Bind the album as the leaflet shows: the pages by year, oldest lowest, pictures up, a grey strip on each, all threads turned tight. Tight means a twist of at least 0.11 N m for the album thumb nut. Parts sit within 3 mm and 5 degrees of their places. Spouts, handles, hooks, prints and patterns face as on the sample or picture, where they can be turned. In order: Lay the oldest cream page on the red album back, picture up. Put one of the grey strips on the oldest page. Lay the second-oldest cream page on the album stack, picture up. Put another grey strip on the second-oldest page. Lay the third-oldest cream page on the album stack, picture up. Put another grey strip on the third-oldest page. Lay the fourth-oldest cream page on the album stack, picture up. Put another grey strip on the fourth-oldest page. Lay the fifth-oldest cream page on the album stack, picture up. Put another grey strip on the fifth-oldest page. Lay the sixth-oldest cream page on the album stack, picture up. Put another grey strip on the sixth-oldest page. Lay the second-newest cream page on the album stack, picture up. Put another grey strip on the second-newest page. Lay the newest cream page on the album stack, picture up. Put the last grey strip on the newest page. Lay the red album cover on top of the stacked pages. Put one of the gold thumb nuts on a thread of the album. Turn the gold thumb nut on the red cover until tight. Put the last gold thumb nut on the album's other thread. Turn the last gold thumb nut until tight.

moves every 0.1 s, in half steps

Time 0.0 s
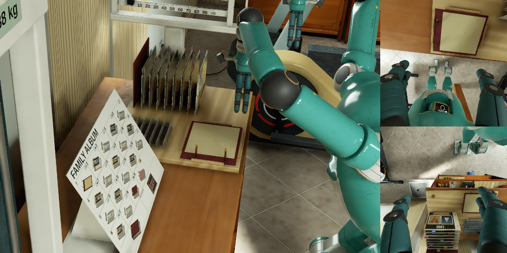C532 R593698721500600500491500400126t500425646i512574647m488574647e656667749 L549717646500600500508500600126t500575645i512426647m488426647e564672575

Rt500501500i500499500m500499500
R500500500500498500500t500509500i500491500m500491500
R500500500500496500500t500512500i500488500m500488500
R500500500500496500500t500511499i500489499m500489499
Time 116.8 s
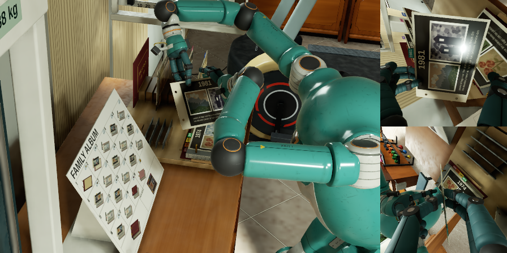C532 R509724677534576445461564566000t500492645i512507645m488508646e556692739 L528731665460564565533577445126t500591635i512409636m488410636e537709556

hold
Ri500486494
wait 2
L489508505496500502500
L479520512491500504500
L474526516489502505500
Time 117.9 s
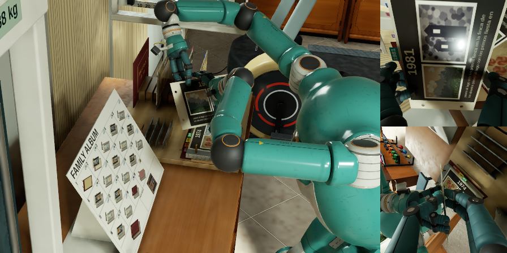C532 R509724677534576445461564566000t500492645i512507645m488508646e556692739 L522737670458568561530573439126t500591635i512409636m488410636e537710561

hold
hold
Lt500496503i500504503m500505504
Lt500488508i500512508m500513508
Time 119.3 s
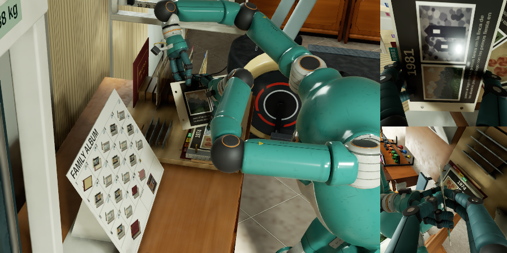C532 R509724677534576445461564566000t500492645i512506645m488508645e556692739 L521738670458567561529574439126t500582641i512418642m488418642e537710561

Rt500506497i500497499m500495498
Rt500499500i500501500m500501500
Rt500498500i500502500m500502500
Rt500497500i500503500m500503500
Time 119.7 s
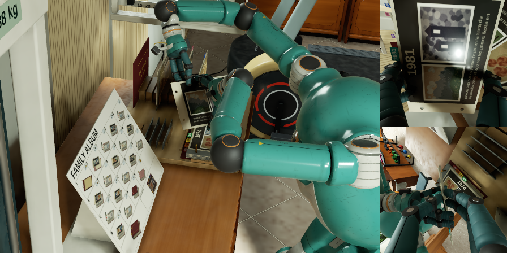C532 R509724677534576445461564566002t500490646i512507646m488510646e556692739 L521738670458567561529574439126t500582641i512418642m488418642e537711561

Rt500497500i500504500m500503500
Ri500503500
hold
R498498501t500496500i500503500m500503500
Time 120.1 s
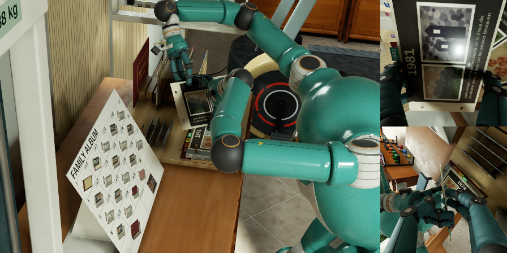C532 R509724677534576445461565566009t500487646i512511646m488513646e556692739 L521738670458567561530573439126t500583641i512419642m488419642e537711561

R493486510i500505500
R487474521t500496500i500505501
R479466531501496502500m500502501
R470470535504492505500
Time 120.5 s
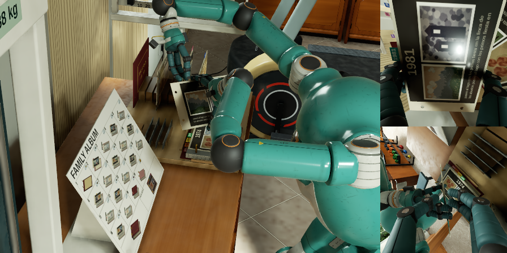C532 R506719681534577445460564565017t500482646i512516646m488516646e554691737 L521738670458567561530573439126t500583641i512419642m488419642e537710561

R465496524509484511500 L502500499498496496500
R464526512512476517500t500505500i500496500m500496500 L505502498496490491500e500484511
R463540506513474520500i500495500m500494500 L511502495492484486500
R463542506513474520500t500505500i500495500 L514504496490480483500
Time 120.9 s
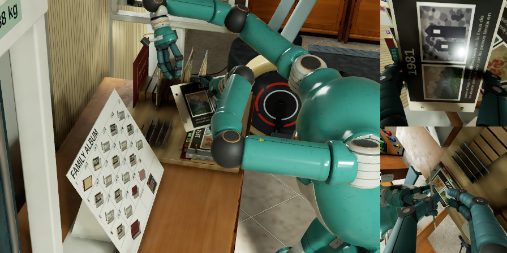C532 R499722685533584457444554563011t500485646i512514647m488514647e548692732 L523739669458572556538569439126t500583641i512419642m488419642e537708564

R463542506513472520500t500506497i500496498m500495498 L516504497491478480500
R463544506513472520500t500501500i500499500m500499500 L515506495489476476500
R463544506514474522500 L516506493488474477500
R466542507512474523500 L517506494488474477500
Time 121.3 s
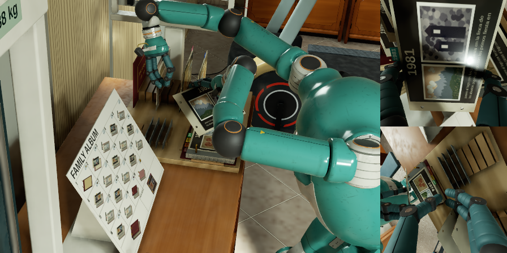C532 R490732687527592472425538553006t500488645i512511646m488511647e543694728 L526740668462582542559557443126t500583641i512419642m488419642e538705571

R471540504511474519500 L515506495488476477500
R477542502513476518500 L513508494488476477500
R480544500512478517500 L512512492488474477500
R486542498511478515500 L510514493488474477500
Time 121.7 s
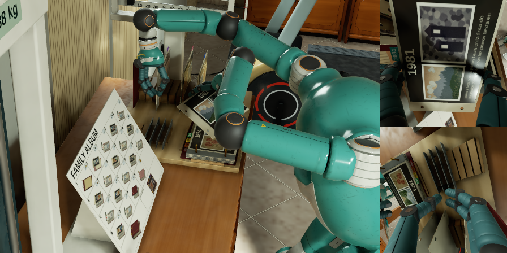C532 R485741688519597485411523540007t500488646i512511647m488511647e541696726 L529742666470591528578540452126t500583641i512419642m488419642e539704577

R489542496509480516500 L507516492488476477500
R493540494508482514500 L507518492488476477500
R496540495509484511500 L507520490488474477500
R498540495509484511500 L506520489488474479500
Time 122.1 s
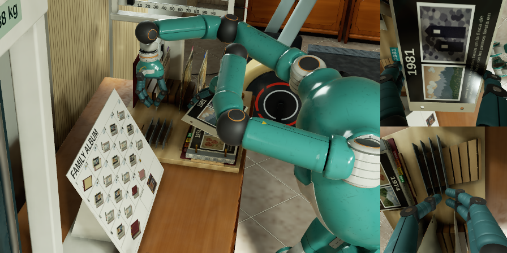C532 R483750687511599494405512528007t500488646i512511647m488511647e541699727 L531746664483597515591521465126t500583641i512419642m488419642e541705583

R498540495508484512500e505500506 L504522489488476479500
R498536496508484512500e502502504 L502524490488476479500
R498526496506488508500e501504502 L501528493492480482500
R499520498504492505500 L502532495493486485500
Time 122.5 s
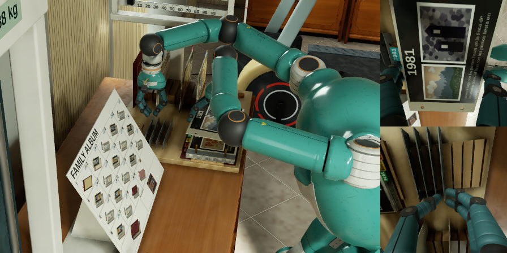C532 R482758687504600501402504517007t500488646i512511647m488511647e542700728 L532752662497600505598504481126t500583641i512419642m488419642e542708586

R497508499502496504500 L500528496497492493500t500481507i500513505
R500506500501498502500 L501526497
L500512500
hold
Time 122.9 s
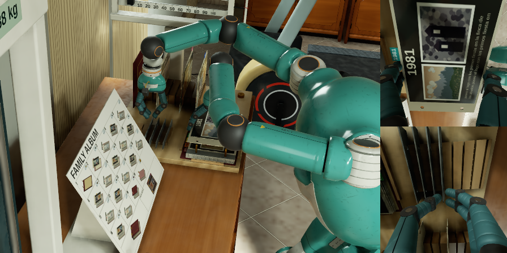C532 R482759686502600502401502515007t500488646i512511647m488511647e542700728 L533757661500600504599501485126t500582641i512419642m488419642e542711586

hold
L500500500
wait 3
R500514500 L500504500
R500528500 L500506500502500499500
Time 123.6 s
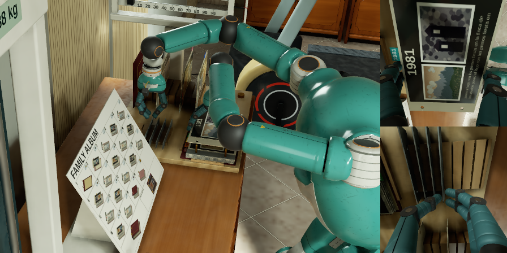C532 R482760686502600502401502515007t500488646i512511647m488511647e542700728 L533757661499600504599501485126t500582641i512419642m488419642e542711586

R500532500 L500510500
R499524498 L500512500
R500514500 L500512500
R500506500t500504500i500496500m500495500 L500508500
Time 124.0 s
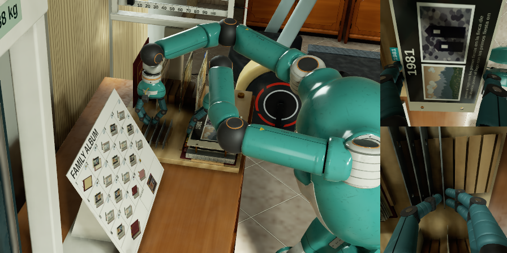C532 R482765686502600502401502515006t500489645i512511647m488511647e541702728 L532760661500600504599501485126t500582641i512419642m488419642e541713586

Rt500505500i500495500m500494500 L500508500
Rt500505500i500495500m500494500 L500508500
Rt500501500m500498499 L500508500
Rt500508496i500494497m500492496 L500508500
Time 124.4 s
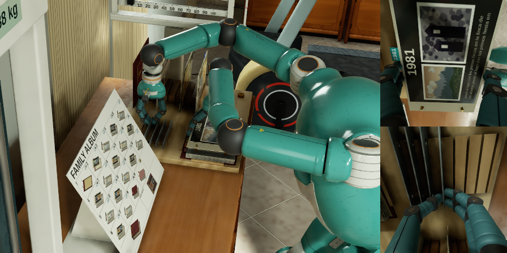C532 R482766686502600502401502515000t500491646i512508647m488508648e541703728 L532761661500600504599501485126t500582641i512419642m488419642e541714585

Rt500517491i500488494m500486493
Rt500523486i500483491m500481490
L502500499
hold
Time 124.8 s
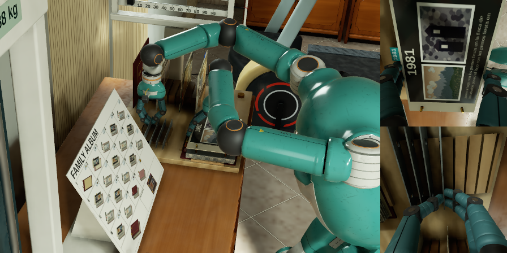C532 R482766686502600502401502515000t500493645i512507646m488507647e541703728 L533762661500600504599501484126t500582641i512419642m488419642e541714585

Rt500521488 L500500500
Li500512505m500518507
hold
L500506500
L500510500
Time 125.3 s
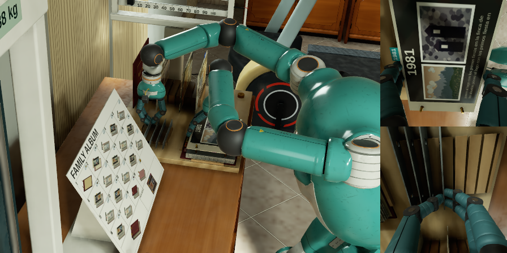C532 R482766686502600502401502515000t500493645i512507646m488507647e541703728 L533763661500600504599501485126t500582641i512418642m488419642e542715585

L500508500
Lt500486506i500509504m500514506
Lt500495502i500503501m500505502
L500498500t500501500i500499500m500499500
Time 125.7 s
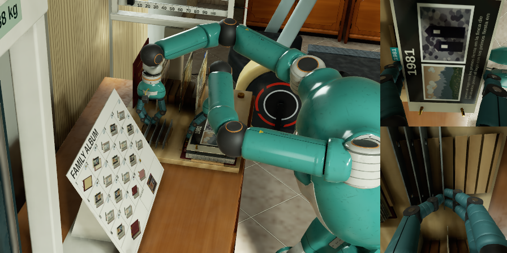C532 R482766686502600502401502515000t500493645i512507646m488507647e541703728 L532764661500600504599501485126t500582641i512418642m488418642e541715585

L500496500t500502499i500498499m500498499
L500494500t500503498i500497498m500497498
L500480500t500503497i500496497m500497497
R500496500 L500462500t500494504i500505503m500507504e499472498
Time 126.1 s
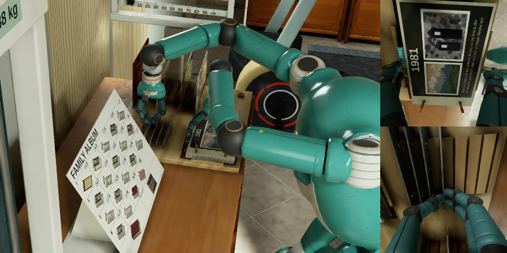C532 R482766686502600502401502515000t500493645i512507646m488507647e541703728 L532762661500600504599501485126t500586639i512415640m488415640e541714585

R500480500 L499444498501502502500t500488507i500512507m500513507
R502462499 L499436494504506505500m500512506
R506446499499504498500 L500446489507512510500t500489503i500511504m500512503
R510442498498508495500 L499466483509516516500i500511501m500511501
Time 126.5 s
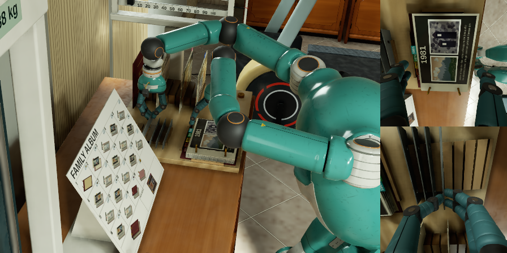C532 R483758686502600501401502516000t500493645i512507646m488507647e542700728 L532750660496600507598505480126t500574645i512427646m488428646e541707583

R519452494492514488500 L495476480511518519500i500513500m500513500
R530470489488522483500 L495480480511520519500t500498500i500511500m500512500
R534482487487526482500 L495482480511520519500t500494500i500512500m500511500
R536486488487528480500 L495482480513520518500t500490500i500512500m500512500
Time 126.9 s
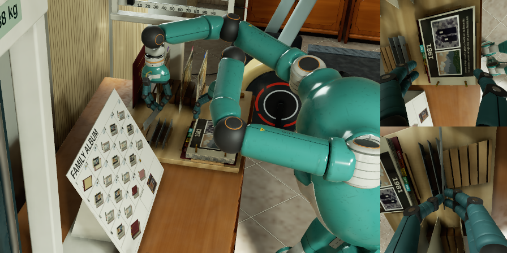C532 R488751684512599493406514530000t500493645i512507646m488507647e543698729 L531745656483597517592522467108t500568646i512442647m488444647e538706574

R536488486487528480500 L494482483513520518500t500490500i500512500m500512500
R536488486487526480500 L492482486511520519500t500491500i500512500m500512500
R538486487487526480500 L485484487511520519500t500491500i500512500m500512500
R538488487487526482500e520488515 L483486490511520519500t500491500i500512500m500512500
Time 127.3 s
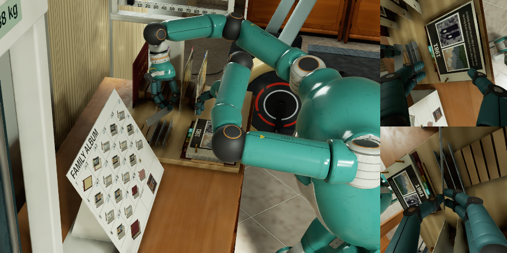C532 R497748680523595479417531546000t500493645i512507646m488507647e546698732 L529741653473592529582538456081t500555646i512457647m488458647e537706564

R536488488489526481500e521492517 L481488491511520519500t500490500i500512500m500512500
R536486488487528480500e519500518 L477488493513520518500t500490500i500512500m500512500
R536488488487528480500e524496520 L474490496513520518500t500490500i500511500m500505500
R536486488487526480500e527496521 L471490500512520521500t500490500i500505500m500505500
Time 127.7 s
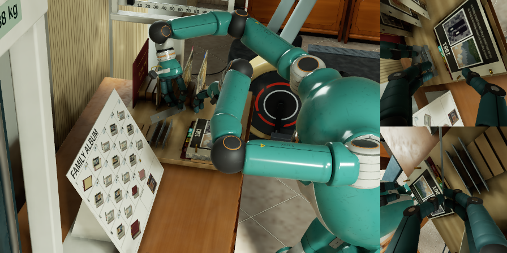C532 R505745677531589465434546559000t500493645i512507646m488507647e551697736 L524738652466584542568553449056t500543646i512471647m488471647e537708556

R537488486487526480500t500520489i500483491e527500521 L470496500512520521500t500489500i500504500m500504500
R536488488487526482500e532496523 L466496502511520519500t500488500
R533488490488524483500 L462492504511520519500t500498500
R526492490489520485500 L462494504511520519500t500495499i500506499m500506499
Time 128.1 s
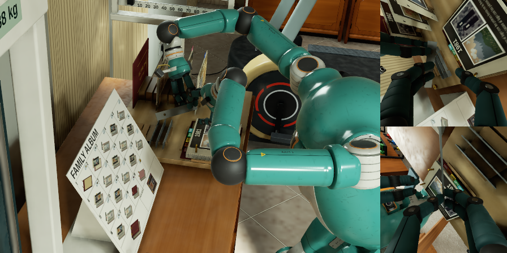C532 R513742674534580451453560565000t500493645i512507646m488507647e557696740 L516737653461575554550566444040t500532646i512474647m488474647e537712549

R519496494493512490500 L465496505513518518500t500495500i500501500m500501500
R512496497496508495500 L469496505512516517500t500492498i500504499m500504499
R505498498498504496500 L477498502508512512500t500486496i500508497m500508497e503508481
L486498502504508509500t500499500i500498500m500498500
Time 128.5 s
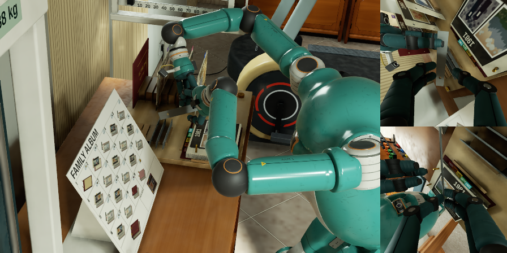C532 R516741673534577446461564566000t500493645i512507646m488507647e560695742 L510736654460566564535575444027t500523644i512479645m488480645e538716545

L492498501
hold
hold
hold
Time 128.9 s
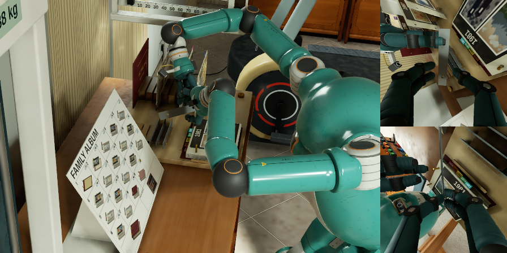C532 R516741673534577446461564566000t500493645i512507646m488507647e560696742 L509736654459565565533576444033t500526645i512476646m488476646e538716544

L493508510499502498500
L487516519498502496500
L485522524498500496500
L485524526498500496500
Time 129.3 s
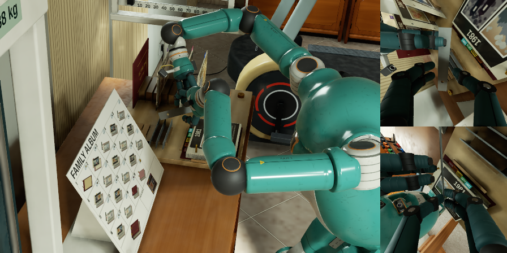C532 R515741673534577446461564566000t500493645i512507646m488507647e560696742 L506739658461566564534575443033t500526645i512475646m488475646e538717548

L487520521
L491514515
hold
L499502503
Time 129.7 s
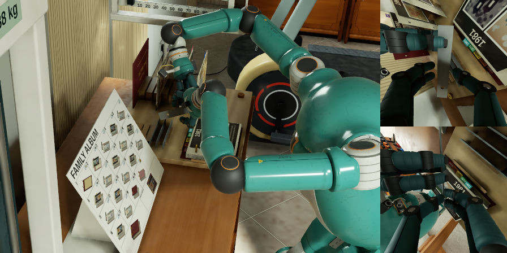C532 R516741673534577446461564566000t500493645i512507646m488507647e560696742 L505742661462567564535575443033t500526645i512475646m488475646e537719551

Lt500496500i500503500m500503500
Lt500495500i500504500m500504500
Lt500495500i500504500m500504500
Lt500495500i500504500m500504500
Lt500496500i500504500m500504500
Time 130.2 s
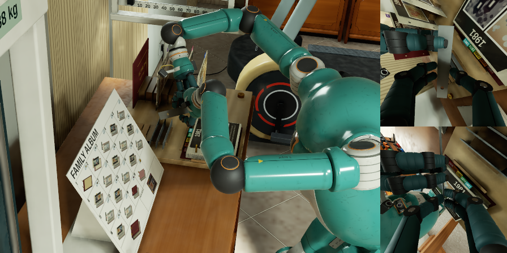C532 R516741673534577446461564566000t500493645i512507646m488507647e560696742 L505742661462567564535575443023t500520645i512480646m488480646e537719551

Lt500497500i500504500m500504500
Lt500498499i500501500m500501500
Lt500495498i500503499m500503499
hold
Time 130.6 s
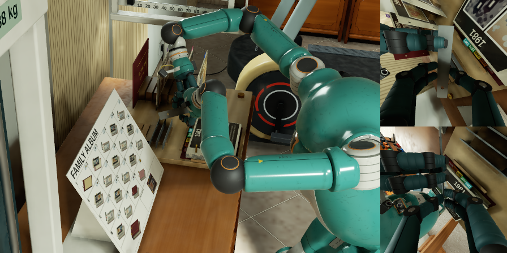C532 R516741673534577446461564566000t500493645i512507646m488507647e560696742 L505742661462567564535575443021t500519645i512481647m488481647e537719551

Lt500494498i500504499m500504499
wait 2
Rt500510495i500491496m500490496
Rt500499500i500499500m500499500
Rt500499500i500501500m500501500
Rt500498500i500503500m500503500
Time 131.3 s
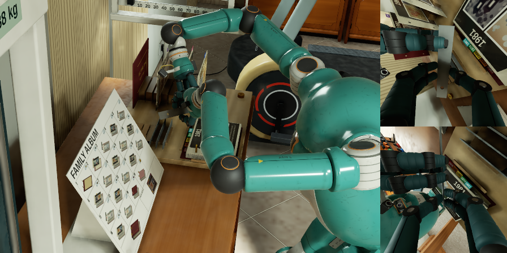C532 R516741673534577446461564566000t500491645i512508647m488508647e560696742 L505742661462567564535575443021t500519645i512481647m488481647e537719551

Rt500497500i500504500m500504500
Rt500495500i500505500m500506500
hold
Rt500497500
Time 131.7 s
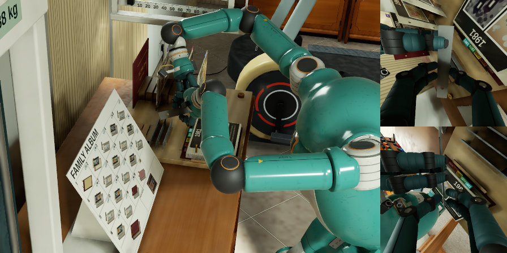C532 R516741673534577446461564566008t500487645i512512647m488512647e560696742 L505742661462567564535575443021t500519645i512481647m488481647e537719551

hold
hold
R496492506
R490478517m500500499
R491464528502494505500 L504500498497502499500
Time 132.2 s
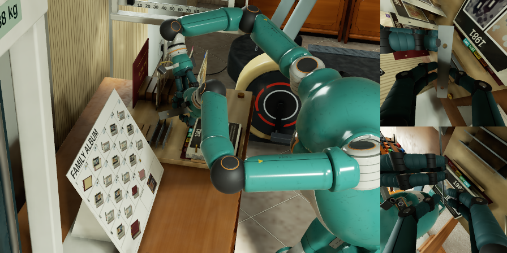C532 R514738675534577446460564566012t500485645i512514647m488514647e560695742 L505742661462567564535575443021t500519645i512481647m488481647e537719551

R496458539508484512500 L510500493493506499500
R503454545512478517500 L515500489486512498500
R506454548513474520500 L522500486480516496500
R507454550514470522500t500502500i500498500m500499500 L528500483476518495500
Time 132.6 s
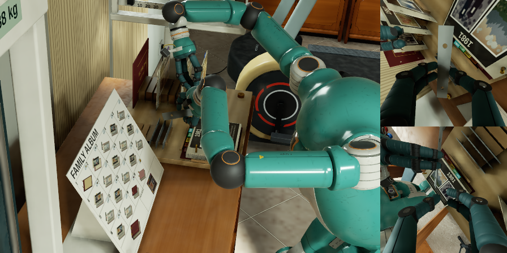C532 R515729684532584456444554563012t500485645i512514647m488514646e561692742 L508742658468573560531568434021t500519645i512481647m488481647e537715551

R507456550513470520500t500509497i500493498m500494498 L531502482473520494500
R507460550513472520500t500502500i500498500m500499500 L532500479472522495500
R509470551514472522500t500509497i500493498m500493498 L532502479471522493500
R510480552516470521500t500497502i500502501m500500502 L532504479471522493500
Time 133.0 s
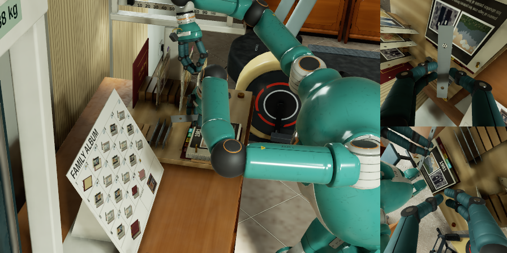C532 R516720697525593474422535551000t500493643i512508646m488510645e564690743 L516743653482587546521549415021t500519645i512481647m488481647e537708554

R512492556515470519500 L530504480469522494500
R512500556513470520500t500495502m500502501 L528508479472522495500
R513502558515470519500 L525510478472522495500
R512504556515470519500 L522512477471522493500
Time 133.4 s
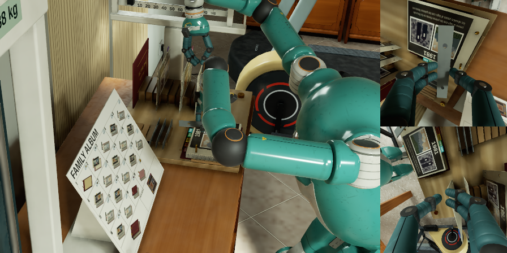C532 R519720710515598489408518534006t500488646i512511647m488511646e572688746 L522745648491596528507529404021t500519645i512481647m488481647e537704558

R510504557513472520500 L521514478471520493500
R510510552513474518500 L521516478472520495500
R510520546512476517500 L521516478472522495500e503484527
R508530532509484511500 L516520477474520496500e503486523
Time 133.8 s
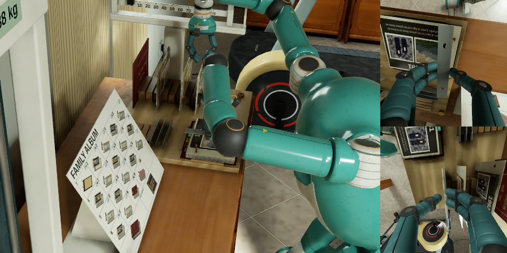C532 R521723720505600499402505519007t500488646i512511647m488511646e583686749 L526748643498599511494510401021t500519645i512481647m488481647e538701564

R503530516504492505500 L512526484479516496500
R500524504 L509530490486510498500
L504528494
R499502498 L501518497
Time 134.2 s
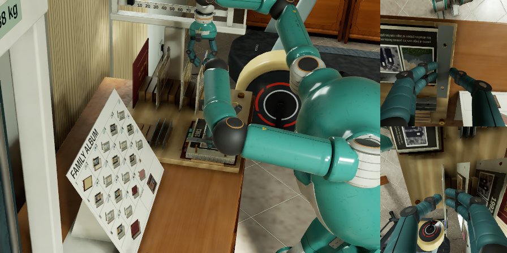C532 R521728722503600501401503515007t500488646i512511647m488511646e586686750 L529754640500600500486500401021t500519645i512481647m488481647e538701567

L500508500
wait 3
L500500500
hold
hold
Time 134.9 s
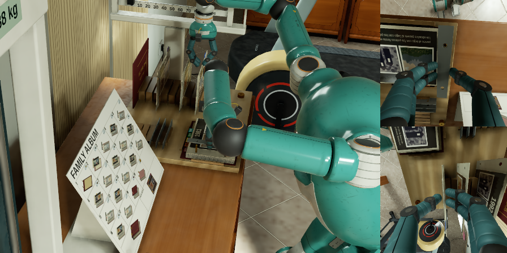C532 R521728722503600501401503515007t500488646i512511647m488511646e586686750 L528754640500600500486500401021t500519645i512481647m488481647e538702567

R500512500 L500506500502500499500
R500522500 L499510498504500498500
R500528500 L499512498
R500526500 L500510500
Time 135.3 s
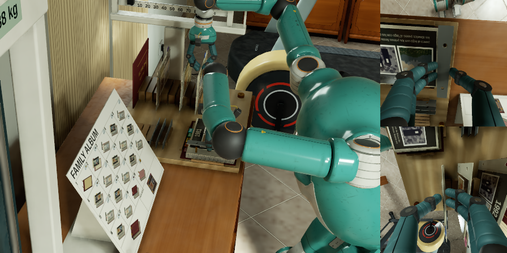C532 R521732722503600501401503515007t500488646i512511647m488511646e587686750 L528756640501600501486501401021t500519645i512481647m488481647e537704565

R500524500 L500510500
R500520500501500502500e505504502 L500510500t500495499i500505498m500505498
R500512500e503506503 L500510500
Rt500505500i500496500m500496500 L500510500
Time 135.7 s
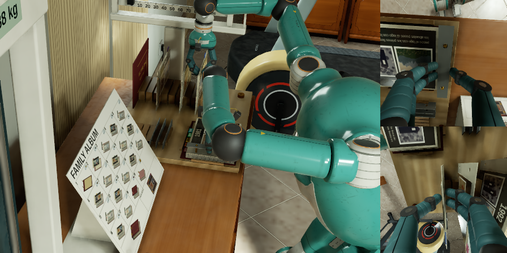C532 R521736722502600501401502515007t500488646i512511647m488511646e588686750 L528759640501600501486501401020t500519646i512482646m488482646e537705565

Ri500495500 L500508500
Rt500505500i500495500m500495500 L500510500
Rt500502499i500499499m500499499
Rt500510495i500493497m500493497
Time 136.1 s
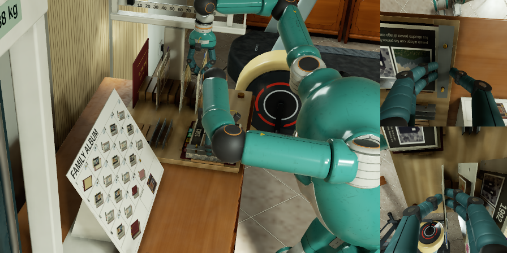C532 R521736722502600501401502515000t500491646i512509647m488509647e588686750 L528760640501600501486501401020t500519646i512482646m488482646e537706565

Rt500518490i500487493m500487493 Li500503499m500503499
Rt500523487i500482491m500482491
hold
Rm500483492
Rt500521488
L501504502
L501506502
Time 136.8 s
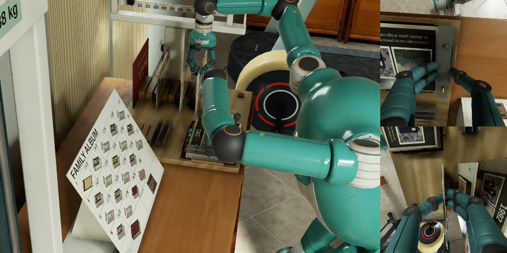C532 R521736722502600501401502515000t500493645i512508646m488508646e588686750 L528761640501600501486501401020t500519646i512482646m488481646e537706565

L503506501
Lt500496498i500503499m500503499
L500500500t500499500i500501500m500501500
R500496500 Lt500501500i500499500m500499500
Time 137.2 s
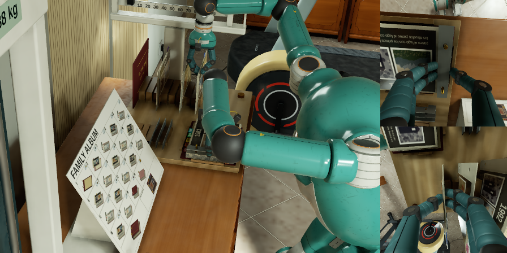C532 R521736722502600501401502515000t500493645i512508646m488508646e588686750 L529761640501600501486501401022t500520646i512481646m488481646e537707566

R500480500 L500498500t500502500i500498500m500498500
R502460499 L500494500t500500499i500499500m500499500
R500444496 L500478500t500501500i500499500m500499500
R501438487 L500462500t500507500i500494500m500494500
